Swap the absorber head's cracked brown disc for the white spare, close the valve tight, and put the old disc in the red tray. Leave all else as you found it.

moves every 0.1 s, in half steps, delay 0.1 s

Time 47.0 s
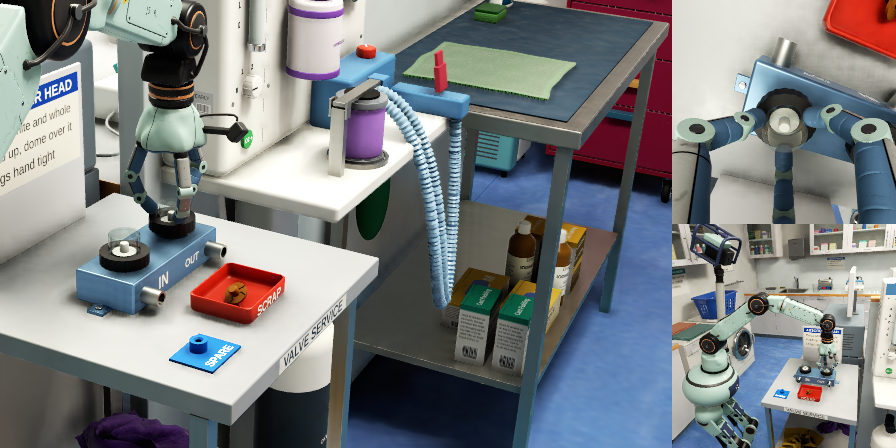C524 R454656606500600500444500417040t500472646i525514646m476513646e428569527

R500504500i514509501m486509501
R500504500t500495500i507504500m493504500
R500504500t500499500i501500500m498501500
R500506500i498499500
R500510500
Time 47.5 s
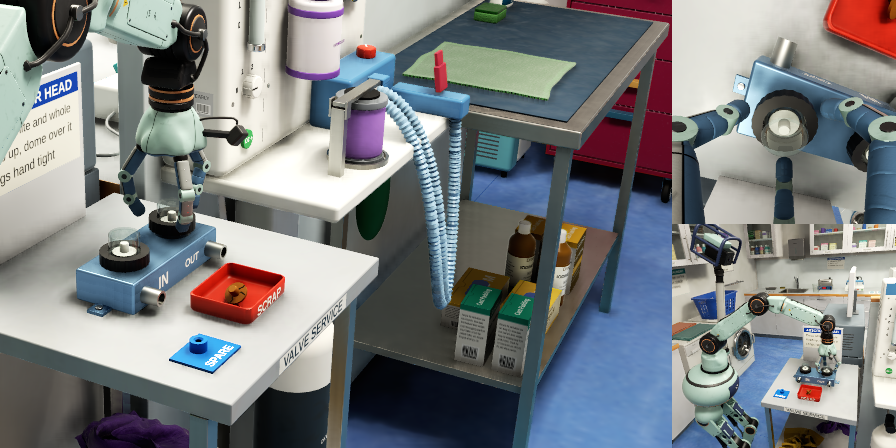C524 R454657606500600500444500417072t500457646i539522646m462522646e429570527

R500512500t500502500i498499500m502499500
R500512500t500505500i496498500m504497500
Ri496498500
R500502500t500505500i496498500m504497500
hold
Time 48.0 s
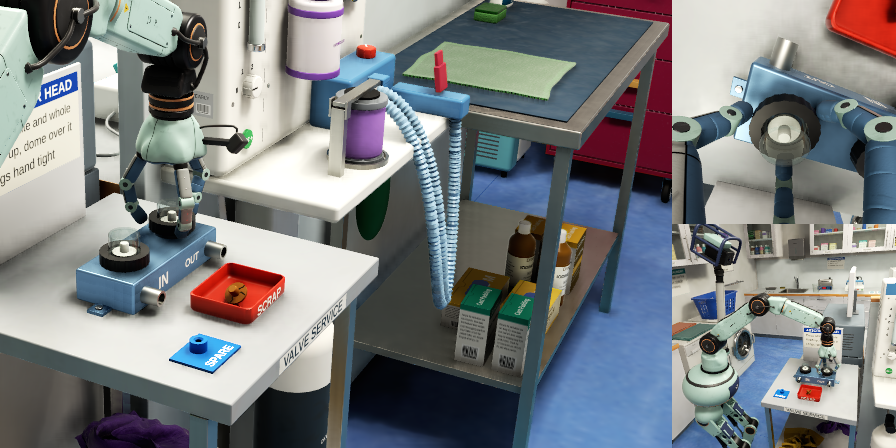C524 R454660606500600499444500417064t500461647i535520647m465520647e429571528

Rt500512497i484491496m515492496
Rt500521493i474485490m525486490
Rt500519493
R500500500500516500500t500514496i481489493m517491494
R500502500500538500500t500511497i485491495m514493496
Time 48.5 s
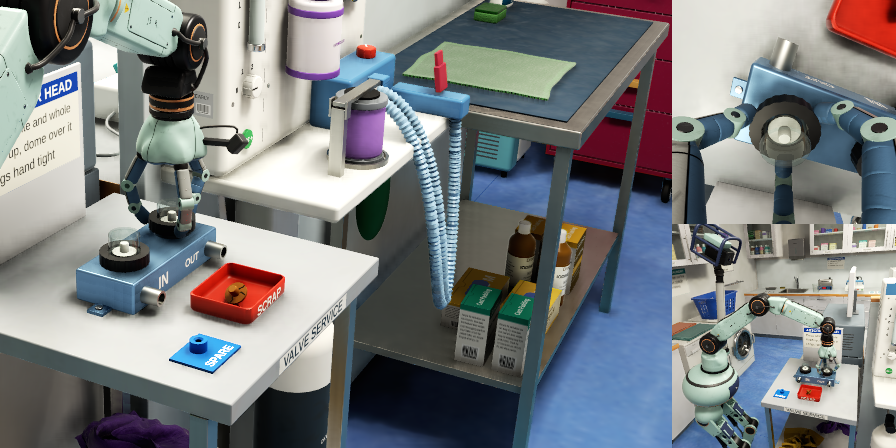C524 R454660606500600500442500418057t500464646i533519646m469518646e429571528

R500502500500564500500t500509498i487493496m511494497
R500502500500584500500t500508498i488493497m510494497
R500502500500596500500i488494497
R500502500500606500500m509494498
R500502500501608502500t500509498i487494497
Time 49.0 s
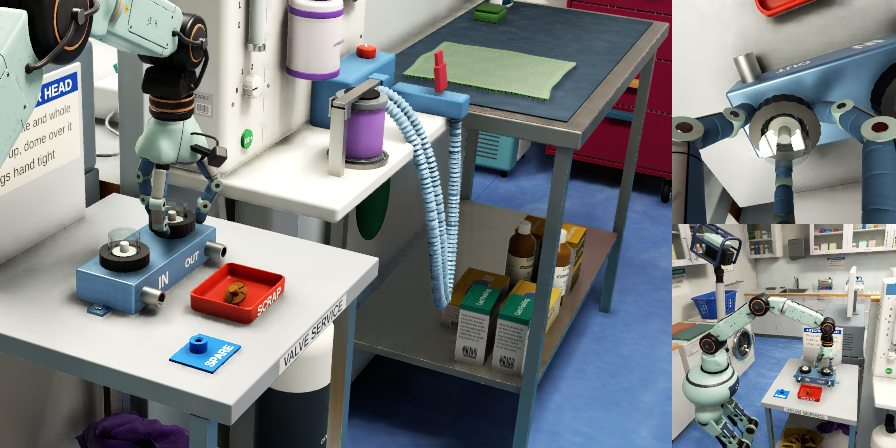C524 R455660606500600500403500477058t500463646i533518646m469518646e429571528

R499502498501610502500m510494497
R499502498500610500500
R498502501498610501500
R498502501498610501500
R498502501500608500500
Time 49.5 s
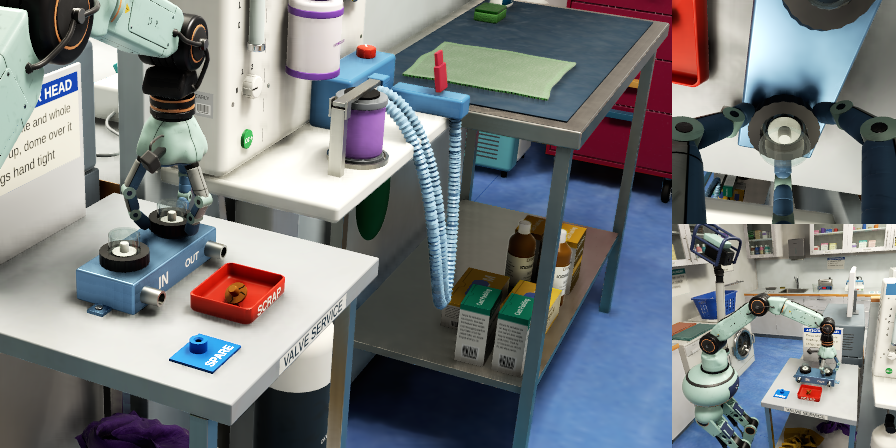C524 R455660606500600500431500573058t500463646i533519646m468517646e429571528

R497502500500608500500
R497502500501610502500
R498502501501610502500i489494497m511496497
R498502501500610500500
R497502502500610500500
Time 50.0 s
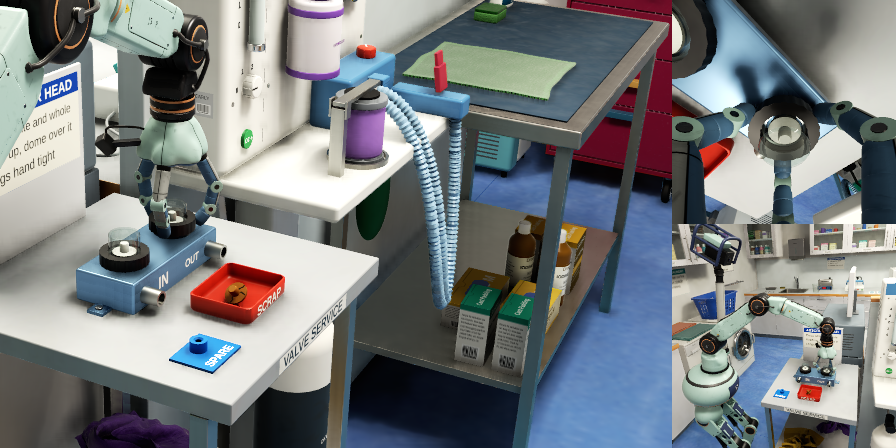C524 R455660606500600500527500596058t500463646i532519646m467517646e429570527

R497502502500610500500
R497502502501610502500
R497502502501610502500
R500502503500610500500
R500502503500608500500t500508498i490492497
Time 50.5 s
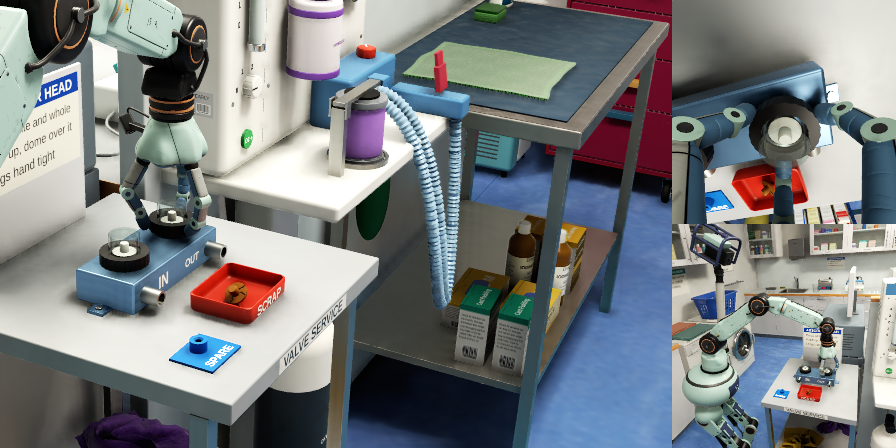C524 R454660606500600500597500525058t500464646i532520646m467518646e429570528

R500502503500608500500
R500502503500610500500
R500502503500610500500
R500502503502610499500
R500502503502606499500
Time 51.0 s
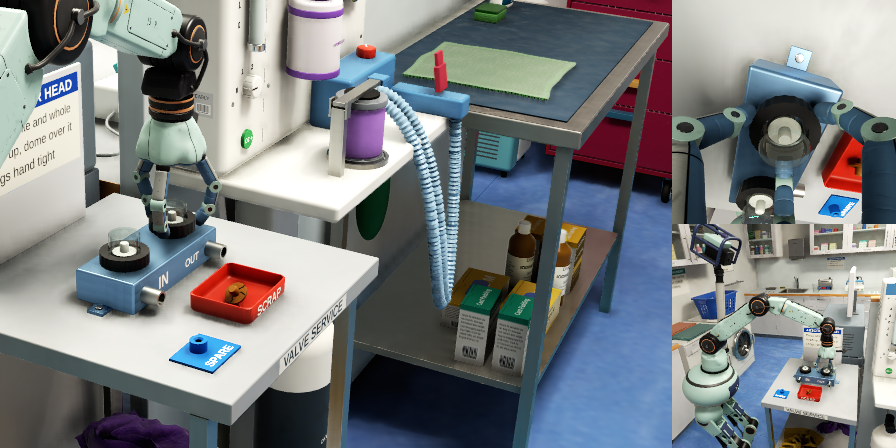C524 R454660606500600499571500430058t500464646i533519646m468519646e429571528

R500502503501602502500t500507498i490494497m509494498
R501502502501584502500t500503499i495497499m504497499
R501502502500566500500t500499500i499500500m499500500
R500500500500524500500t500497500i502501500m498501500
R500500500500476500500t500496500i503502500m496502500
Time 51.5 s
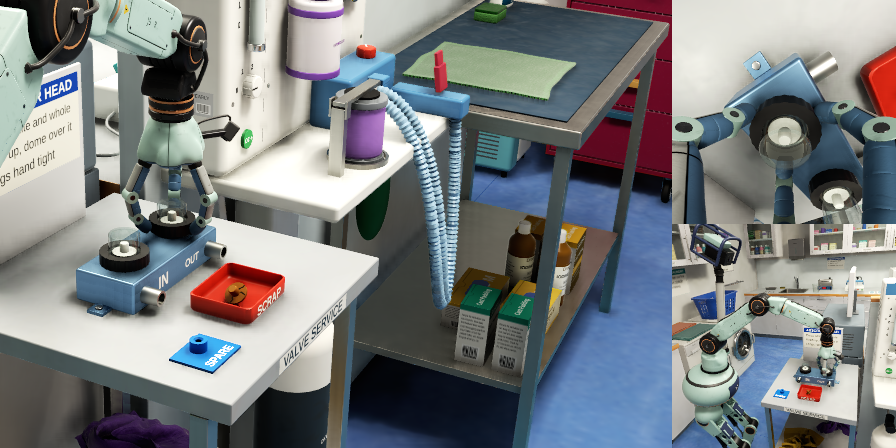C524 R454661606500600500502500400061t500463646i534520646m467519646e429571528

R500500500500438500500
R500500500500416500500m498501500
R500500500500402500500t500498500
R500500500500396500500
R500500500500392500500
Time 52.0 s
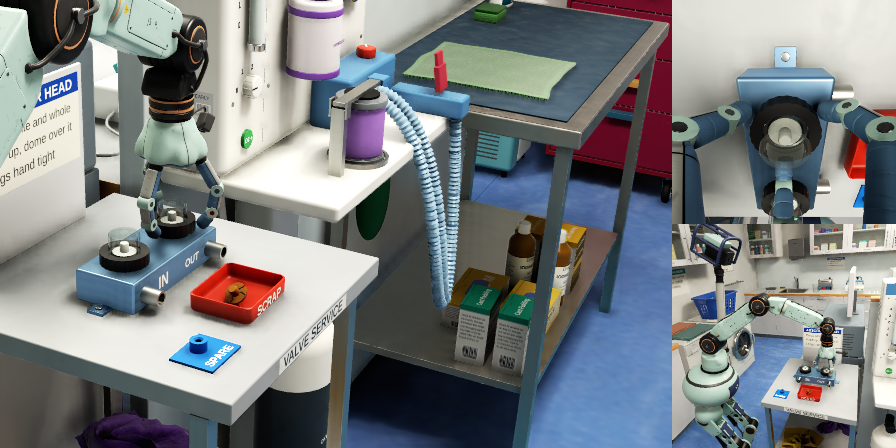C524 R454661606500600500566500425067t500459646i536521646m464521646e429571528

R500500500502390499500
R500500500502392499500
R500500500500392500500m499501501
R501500502499390498500
R501500502499392498500
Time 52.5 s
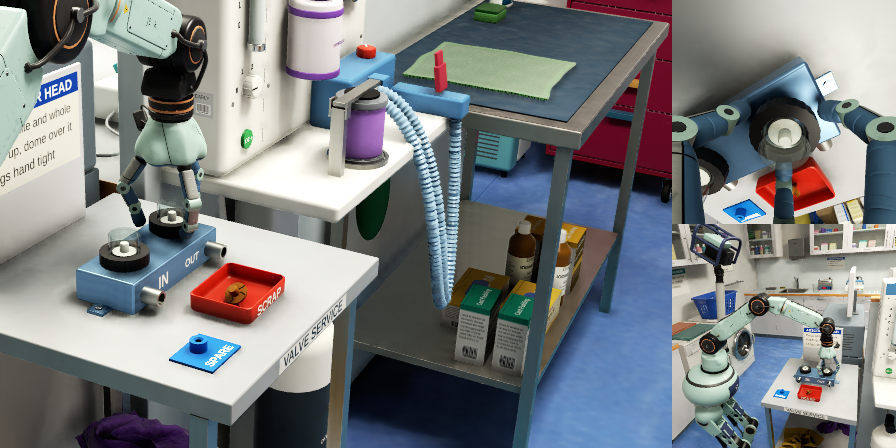C524 R454661606500600500598500519068t500458646i537522646m463521646e429570528

R500500500500392500500
R499500498500390500500
R500500500500392500500
R500500500500392500500
R500500500500392500500
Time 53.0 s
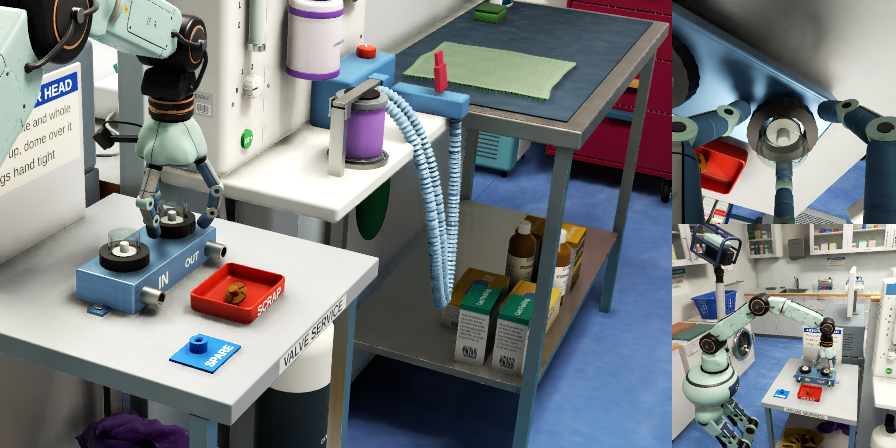C524 R454661606500600500533500594069t500458646i537522646m463522647e429570528

R500500500500392500500
R500500500500392500500
R500500500499390498500
R500500500500390497500
R500500500500390500500
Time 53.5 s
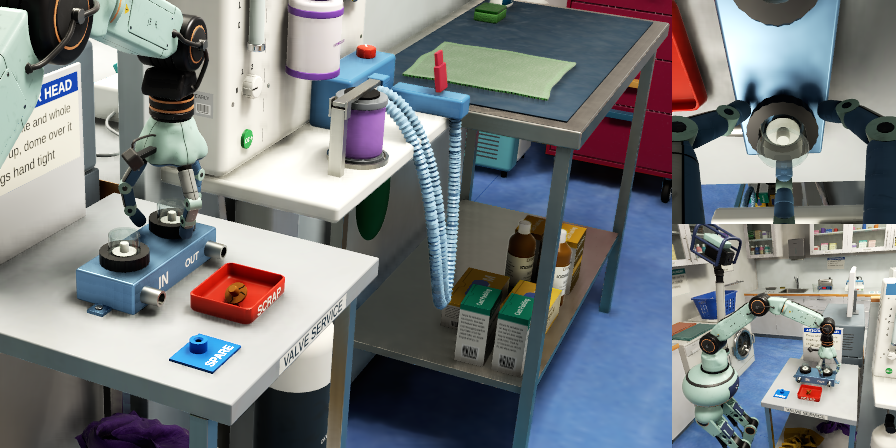C524 R454661606500600500436500577069t500458646i537522646m463522647e429571528

R500500500500392500500
R500502500500390500500
R500500500500392500500
R500500500500392500500
R500500500502396499500
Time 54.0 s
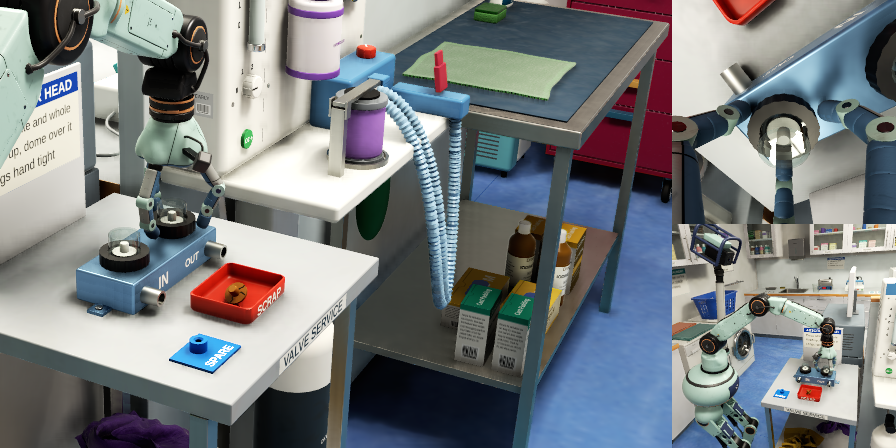C524 R454661606500600500401500484069t500458646i537522646m463522647e429571528

R500500500502402499500t500502501i498499501m502499500
R500500500500416500500t500504501i496497501m505497500
R500500500500434500500t500504500i496497500
R500500500500460500500m503498499
R500500500500484500500t500508498i489492497m510494497
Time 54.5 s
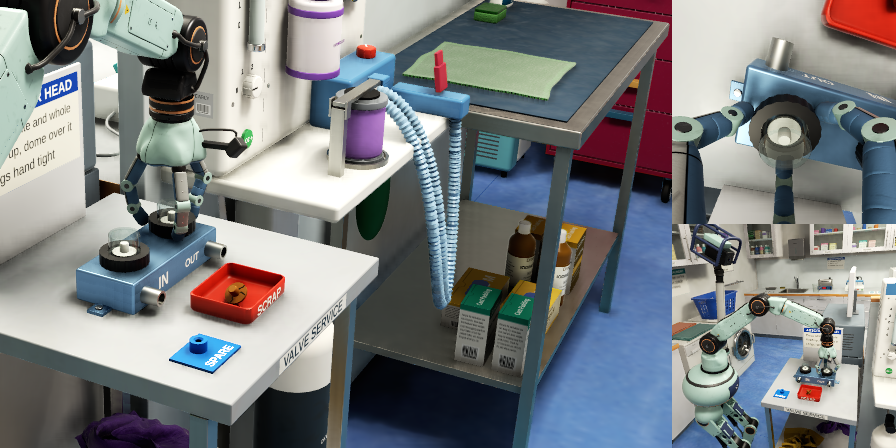C524 R454661606500600500441500419062t500461647i534521647m467519647e429571528

Rt500516496i481487493m518489493
Rt500518494i478486491m521488492
Rt500515496i482488493m517490494
R500498500500516500500t500512497i485489495m514492496
R500498500500540500500t500511497i486490495m513492496
R500498500500564500500t500510497m512492496
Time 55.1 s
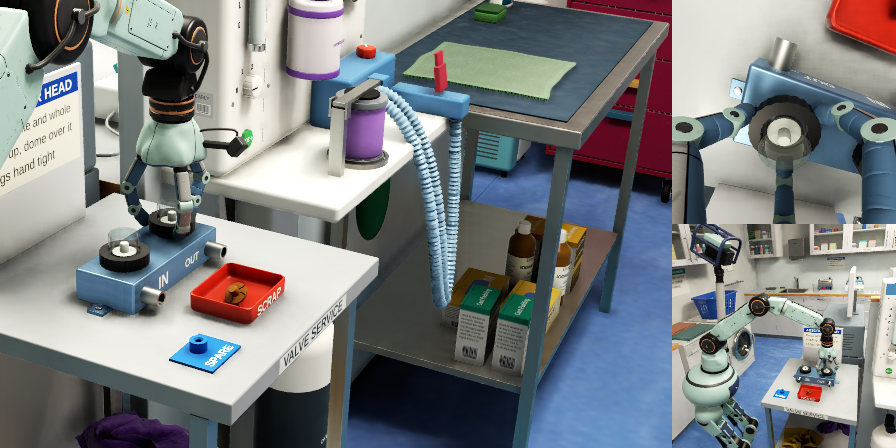C524 R454661606500600500440500420058t500463646i532520646m469518646e429571528

R500498500500584500500i487491496m511492497
R500498500500598500500
R500498500500604500500i486491496
R500498500500608500500t500511497m512492496
R500498500498610501500
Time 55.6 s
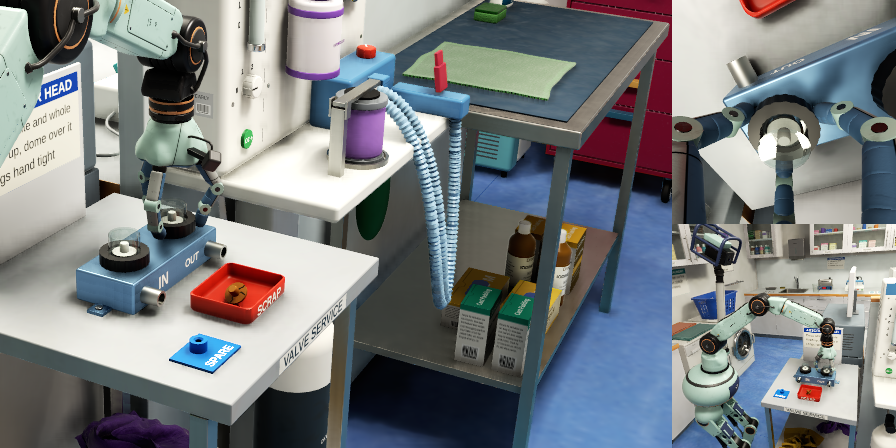C524 R454661606500600500401500487058t500462646i533519646m469518646e429570528

R500498500498610501500
R500498500500610500500
R499498498500608500500
R499498498501610502500
R497498500501612502500
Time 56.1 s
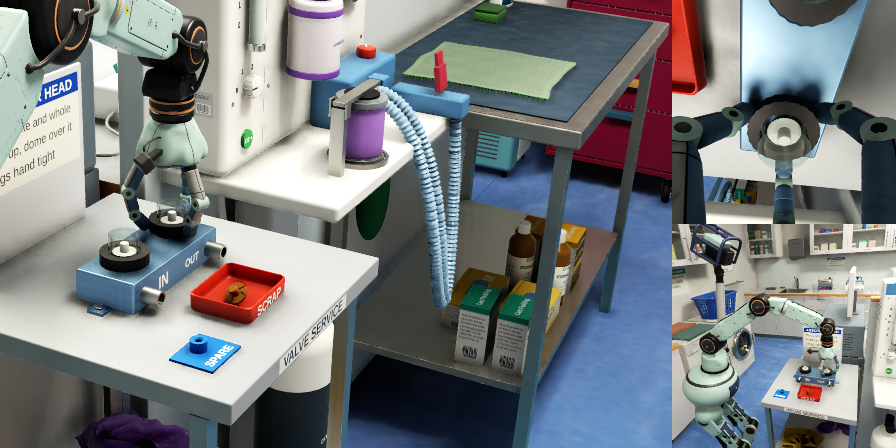C524 R455661606500600500438500579058t500462646i532519646m469518646e429571528

R497498500500610500500
R497498500498610501500
R497498500501610502500
R497498500501610502500
R497498500500608500500
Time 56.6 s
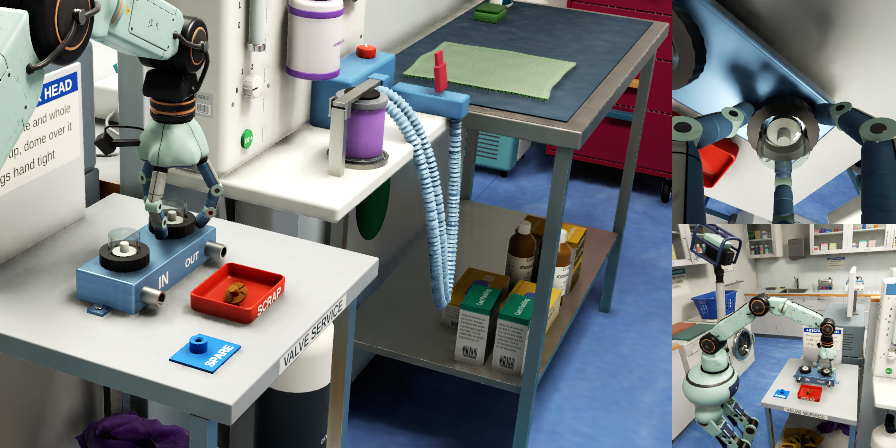C524 R455661606500600500538500593058t500462646i531519646m468517646e429571528

R497498502500608500500
R497498502501608502500
R497498502501610502500
R497498502500610500500
R497498502500608500500
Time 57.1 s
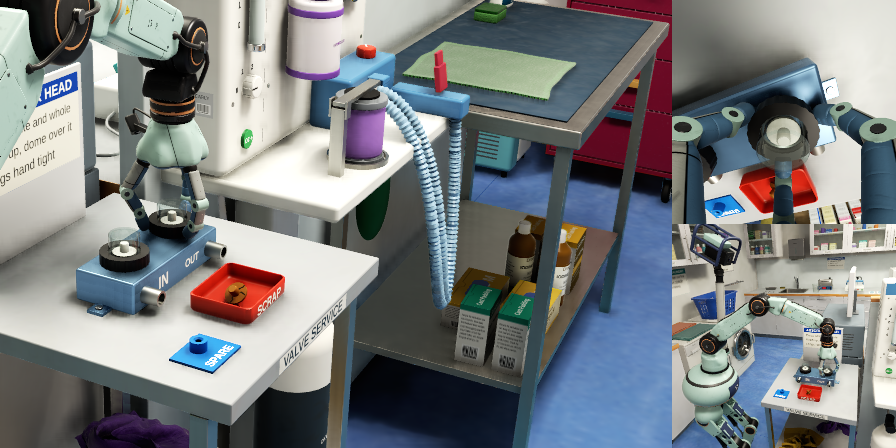C524 R455661606500600500599500515058t500462646i531519646m468518646e429571528

R497498502501608502500
R497498502503610500500
R498498504502610499500i488490495
R500498503500606500500
R500498503501598502500t500509498i489491496m511492497
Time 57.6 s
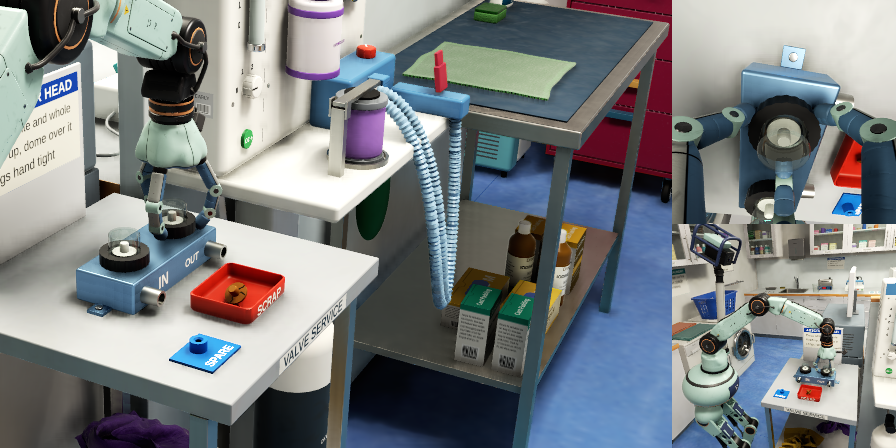C524 R454661606500600500563500422058t500463646i532520647m468518646e429571528

R500498503500584500500t500504499i495496499m505496499
R500498503500566500500t500499500i500501500m499500500
R500498503502526499500t500497500i502501500m497501500
R501498502502478499500t500496500i502502500m496501500
R500500500500440500500
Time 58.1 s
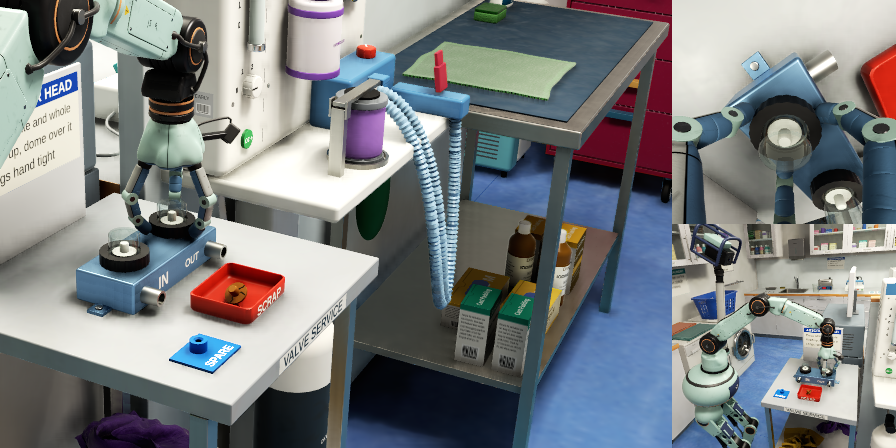C524 R454661606500600500503500400062t500461646i534522647m467520646e429571528

R500502500500416500500t500499500i501500500
R500500500500400500500t500499500i502500500m499501500
R500500500500394500500
R500500500500392500500i502499500m499501500
R500500500500392500500
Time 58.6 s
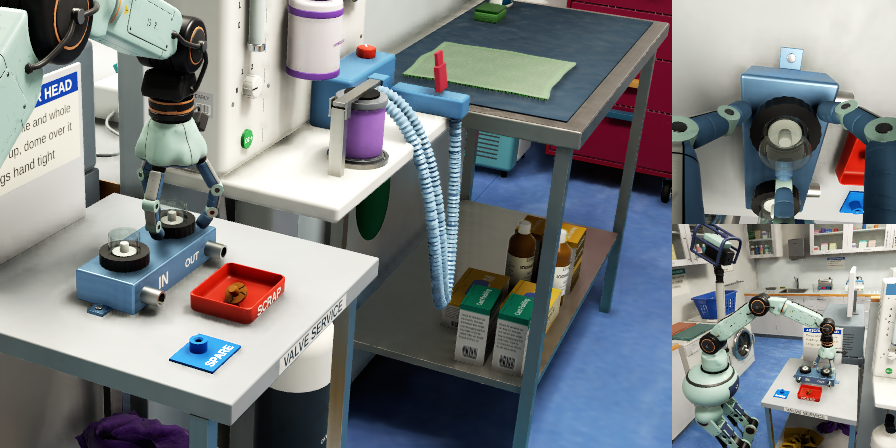C524 R454661606500600500574500432067t500458646i536522647m464521646e429571528

R500500500500392500500
R500500500500390500500
R500500500500390500500
R500500500500392500500
R500500500502390499500
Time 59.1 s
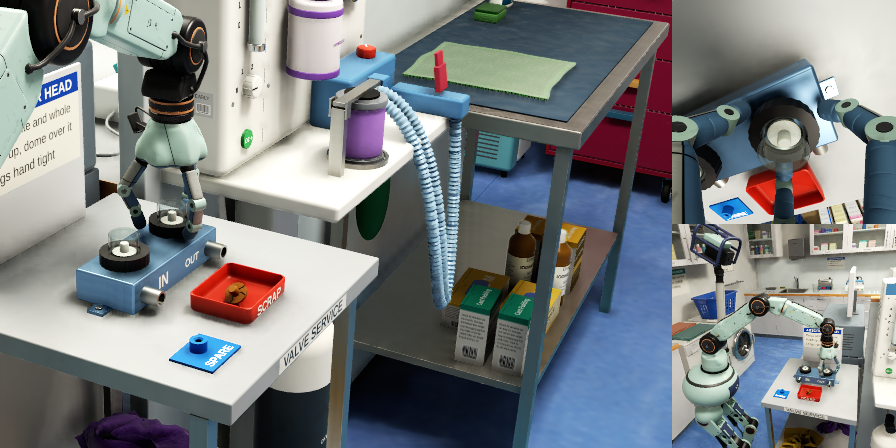C524 R454661606500600500596500529068t500458646i537521647m464521646e429571528

R500500500502392499500
R500500500499392498500
R500500500499392498500
R500500500500392500500
R500500500500390500500
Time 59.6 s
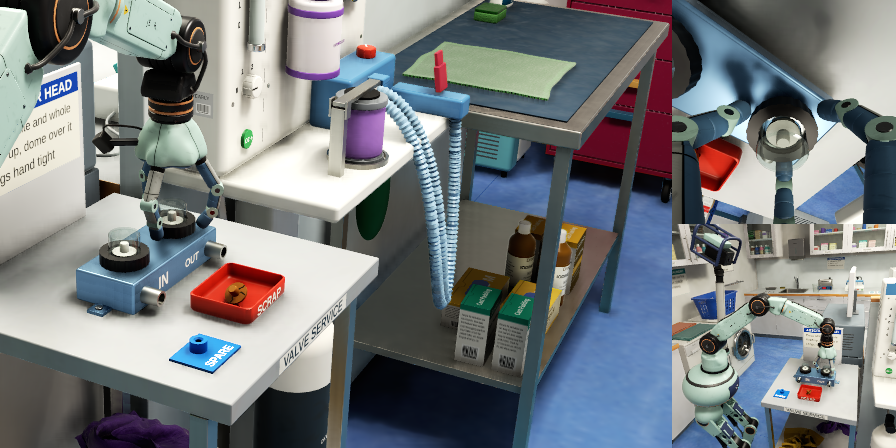C524 R454661606500600500524500597068t500458646i537521647m464521646e429571528

R500500500500390500500
R500500500500392500500
R500500500500390500500
R500500500499392498500
R502500499499392498500
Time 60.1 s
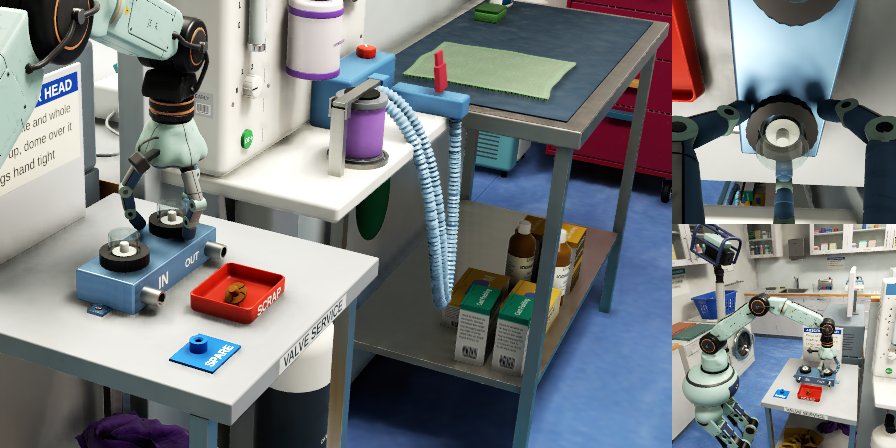C524 R454661606499600500428499569068t500458646i537521647m464521646e429571528

R500500500500392500500
R500500500500390500500
R500500500502390499500
R500500500502394499500
R500500500500400500500t500502501i498499500m502499501
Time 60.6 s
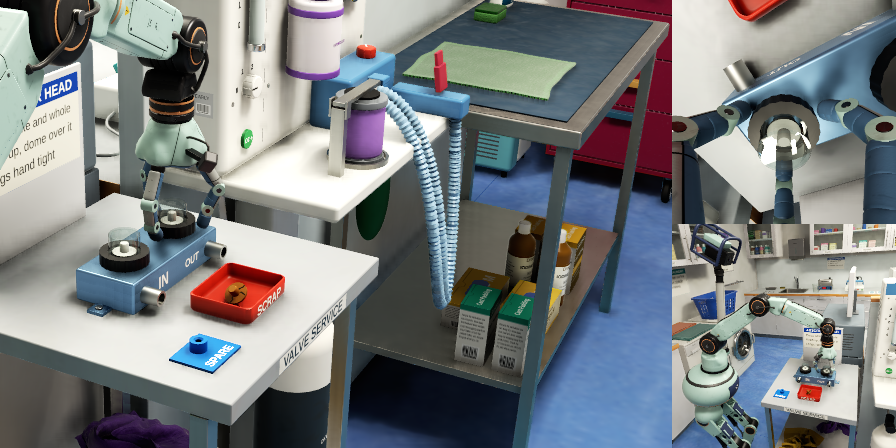C524 R454661606500600500403500474068t500458646i537521647m464521646e429571528

R500500500500416500500t500504501i495498500m504498501
R500500500500434500500t500504500
R500500500500460500500t500505500i495498500m504497500
R500500500500484500500t500503499i498497499m503498499
Rt500517495i481486493m520488493
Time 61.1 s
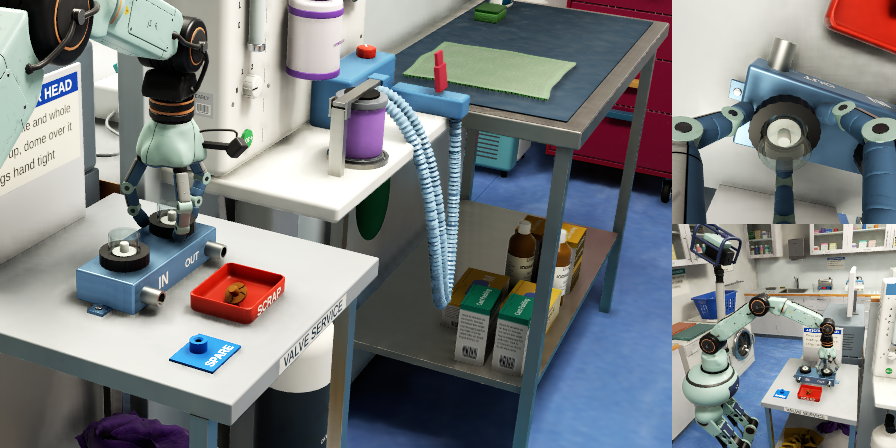C524 R454661606500600500443500418061t500461647i533521647m467519647e429571528

Rt500529489i466478482m534480482
R500498500500502500500t500533486i461475477m539478477
R500498500500518500500t500531487i463476479m536479479
R501498502500540500500t500530488i465477481m534480481
R500498500500564500500t500528489i466478482m532481482
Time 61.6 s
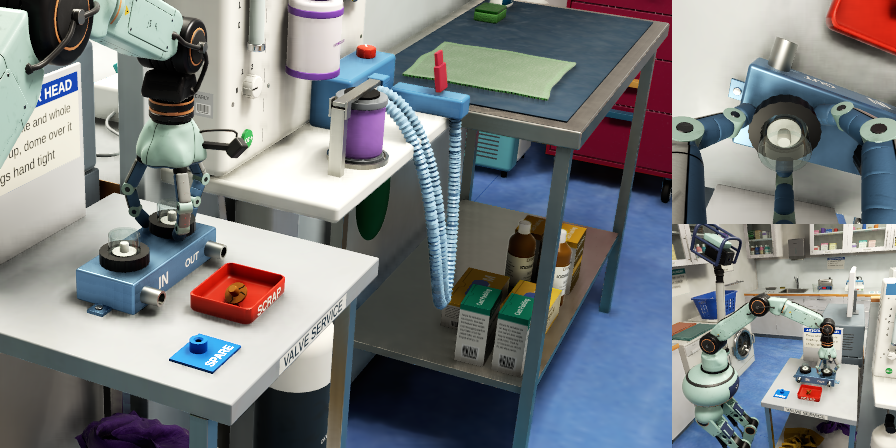C524 R454661606500600500440500420056t500464646i532520646m470518646e429571528

R500498500500584500500i467478483m532481483
R500498500500598500500t500527489i468479483m531481483
R500498500500606500500t500527490m531482484
R500498500500610500500
R499498498500610500500
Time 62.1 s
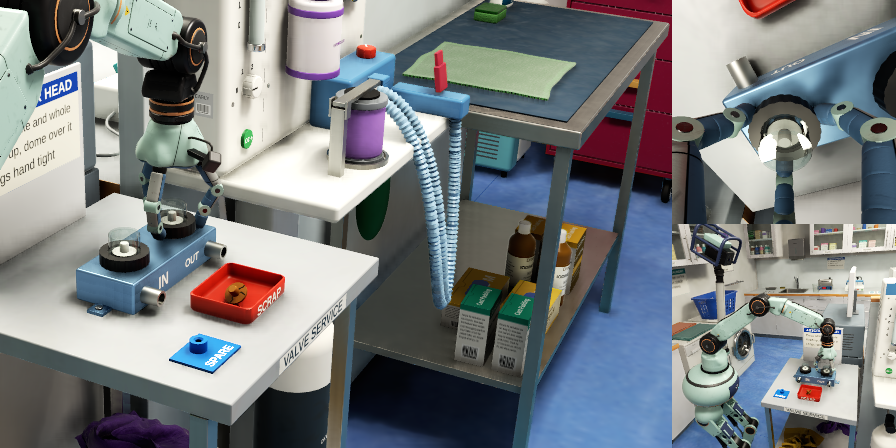C524 R455661606500600500401500488056t500464646i532519646m470518646e429571528

R499498498501610502500
R497498500501608502500
R497498500500608500500
R497498500500610500500
R497498500501610502500
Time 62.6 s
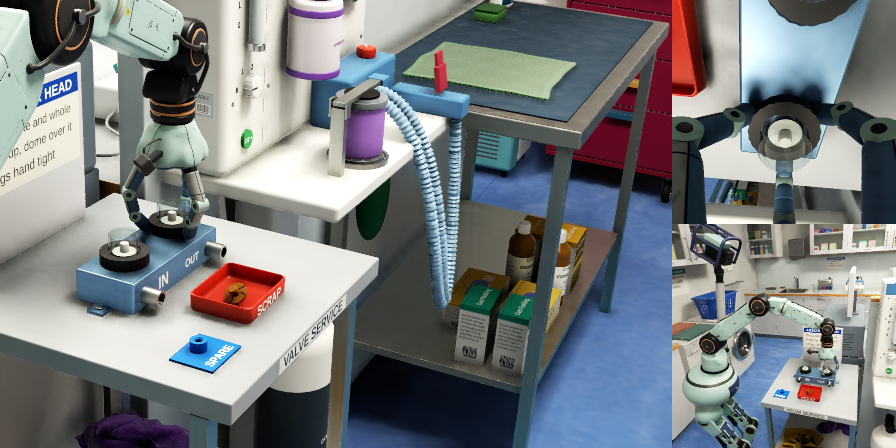C524 R455661606500600500439500579056t500463646i532519646m470518646e429571528

R497498500501610502500
R496498501501610502500
R496498501500610500500
R497498502500612500500
R497498502501612502500i469478484
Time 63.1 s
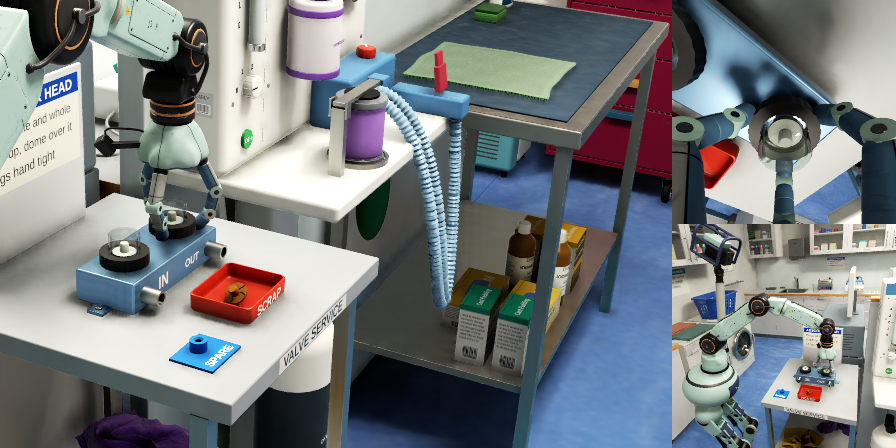C524 R455662606501600500537500593056t500464646i531520646m470518646e429571528

R497498502501608502500
R497498502501608502500
R495498504500600500500
R498498504500582500500
R498498504502562499500
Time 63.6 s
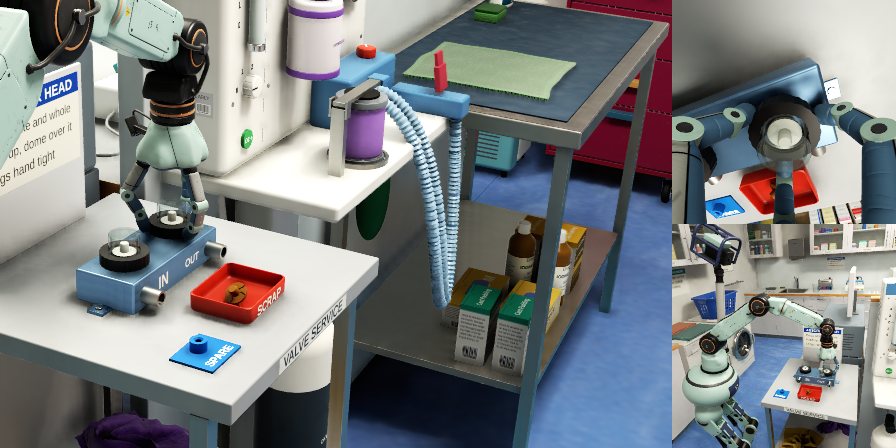C524 R455662605500600499599500517056t500464646i531520646m470518646e429571528

R498498504502546499500
R498498504501538502500
R499498506501536502500
R499498506502538499500m529480485
R499498506502538499500
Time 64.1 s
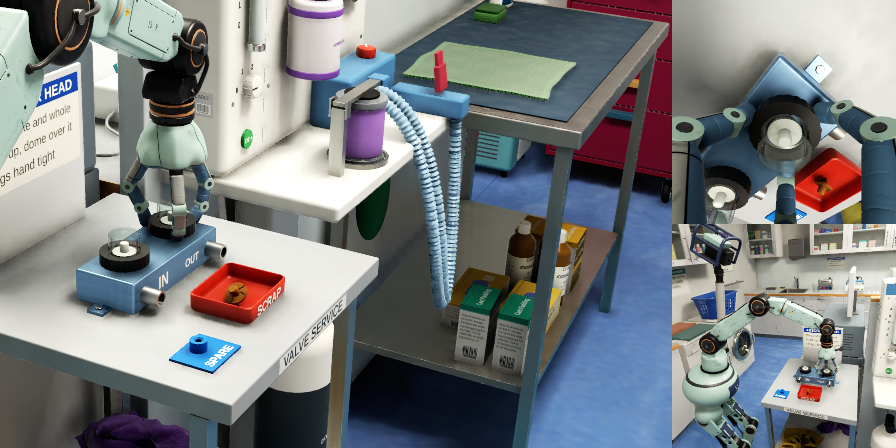C524 R455662605500600500596500472056t500464646i533517646m471520646e429571528

R499498506500530500500m529478484
R501498504500520500500
R499498506500514500500t500526490i466483483m527476484
R499498506502514499500
R499498506502514499500
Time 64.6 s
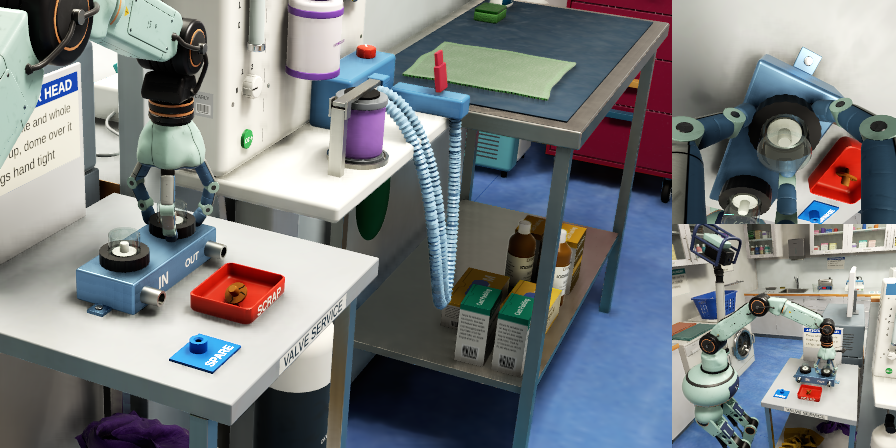C524 R454662605500600499587500450056t500464646i534516646m472521646e429571528

R501498504501514502500
R501498504501514502500i465484483m526475484
R501498504502514499500
R500500500500500500500i464486483m525473484
hold
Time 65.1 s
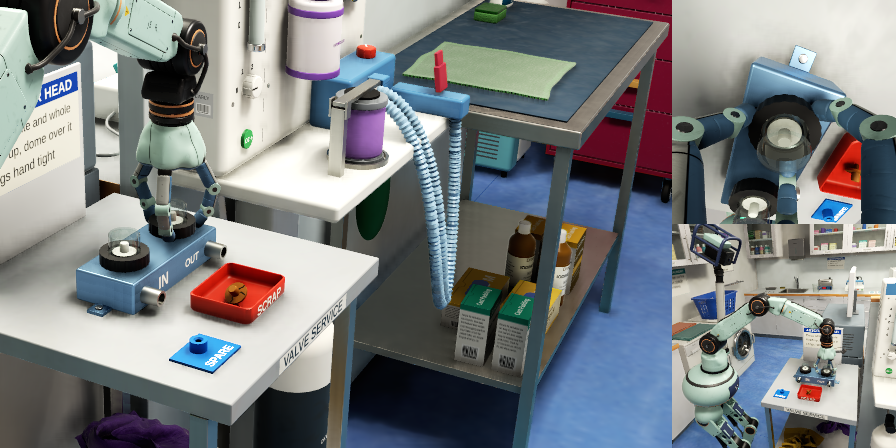C524 R454662605500600500581500441056t500464646i534516646m473521646e429571528

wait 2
Ri463486483m524472485
Rt500528489i462486482m525472484
R500500503500508500500
R500500503500514500500i461486482m525471483
hold
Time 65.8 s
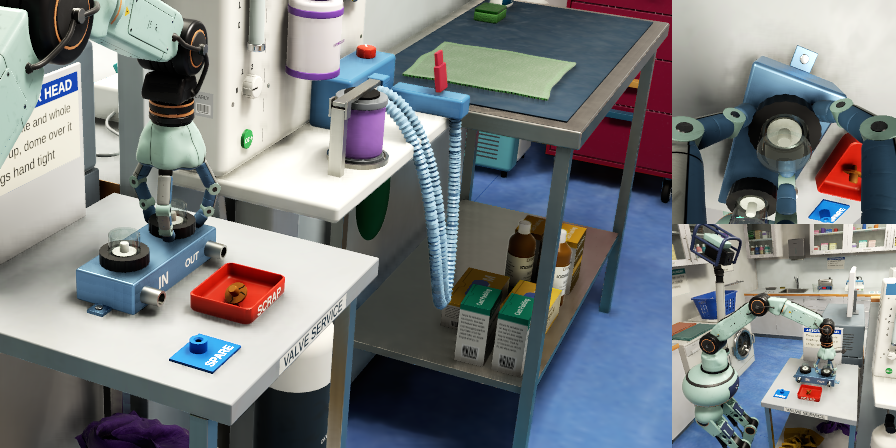C524 R454662605500600500582500443056t500464646i534517646m472520646e429571528

R501500502500508500500i461488482m524470483
Ri461489482m523469483
hold
Rt501525491i464487484m524472485
R500500503500504500500t500512497i483494496m512489496
R500500503500498500500t500499500i500500501m499500500
R501500502500496500500t500497500i502501500m498501500
